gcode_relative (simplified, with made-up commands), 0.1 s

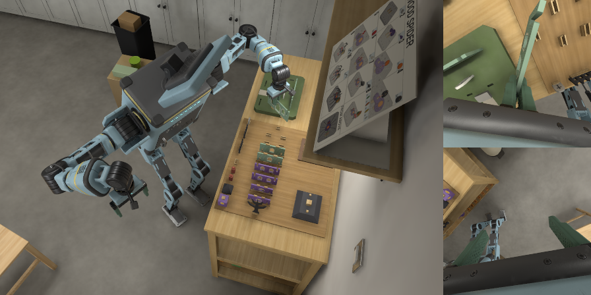R 355 -431 387, 0 0 -100, 0 -100 0, 110. L 274 498 134, 1 -1 -100, -18 -98 1, 6. Base. Camera 1019 -601 1634, -41 38 -83, 69 72 -1

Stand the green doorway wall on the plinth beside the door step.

T2 G91 G1 X-6.9 Y9.2 Z0.3 A-0.3 B0.0 C-4.1 S0.0
